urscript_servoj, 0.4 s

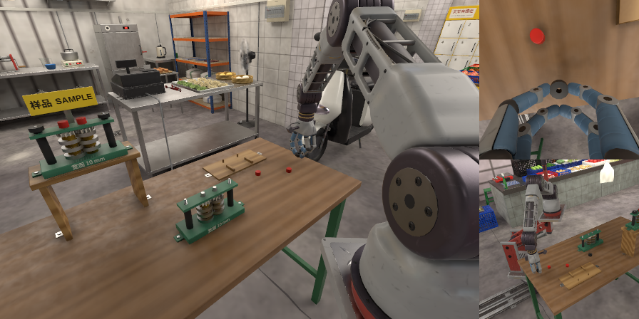R joints 88 58 75 -1 46 -31, 284 -683 47, -1 -1 -100, 55 -83 0, 23, tips 19 -19 146, 18 20 146, -18 6 141, -18 -6 142. Torso joints 460. Base. Camera 501 223 516, 5 -87 -49, -100 -5 -2
servoj([1.5283, 1.0168, 1.3138, -0.0140, 0.8053, -0.5325])
rq_move(208)
set_thumb([0.019, -0.019, 0.146])
set_index([0.018, 0.020, 0.146])
set_middle([-0.018, 0.006, 0.141])
set_ring([-0.018, -0.006, 0.142])
set_torso([0.460])
set_base([0.000, 0.000, 0.0000])

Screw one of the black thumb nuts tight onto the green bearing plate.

servoj([1.4290, 0.8303, 1.5689, -0.0167, 0.7359, -0.9324])
rq_move(238)
set_thumb([0.019, -0.008, 0.142])
set_index([0.018, 0.003, 0.140])
set_middle([-0.018, 0.004, 0.140])
set_ring([-0.018, -0.003, 0.141])
set_base([0.000, 0.000, 0.0001])
